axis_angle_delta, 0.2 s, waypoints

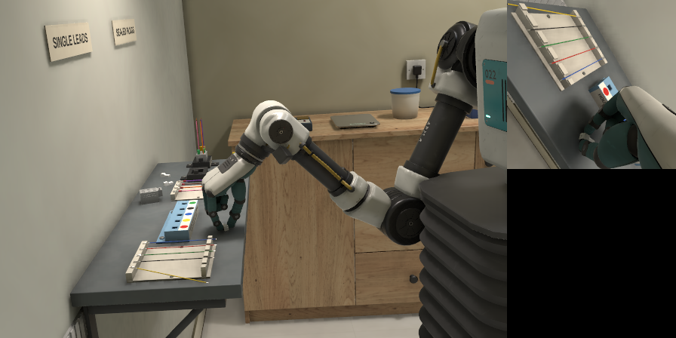R 515 -237 867, 3 -17 -99, 99 17 0, 1, tips 15 36 124, 16 58 126, 6 44 68, -10 42 60, -22 40 54. Base. Camera 599 781 1267, -14 -95 -28, -98 16 -7

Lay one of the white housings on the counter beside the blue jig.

position: 0.0 0.0 0.0; gripper: 0.7; thumb: 0.0 -0.5 0.0; index: -0.1 0.4 0.0; middle: 0.0 0.0 -0.1; ring: 0.0 0.0 0.0; little: 0.0 0.0 -0.1
base: 0.0 0.0 0.0
